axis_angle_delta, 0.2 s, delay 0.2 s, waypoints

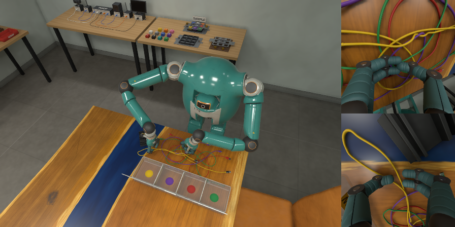R 386 -268 761, 0 2 -100, -100 8 0, 15, tips 0 -17 129, 12 16 130, -12 15 130. L 319 -60 766, -5 -34 -94, -16 -93 34, 0, tips 0 6 128, 12 -2 129, -12 -2 129. Base. Camera 1056 182 2017, -60 -28 -75, -37 93 -4

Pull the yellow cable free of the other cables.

right position: -0.2 -0.1 -0.1; rotation: 0.01 0.99 0.14 0.2; gripper: 0.2; thumb: 0.0 0.6 -0.1; index: 0.0 -0.7 0.0; middle: 0.0 -0.8 0.0
left position: 0.0 -0.1 -0.2; rotation: -0.75 0.63 -0.17 0.2; thumb: 0.0 -0.2 -0.1; index: 0.0 0.1 -0.1; middle: 0.0 0.2 -0.1
base: 0.0 0.0 0.0
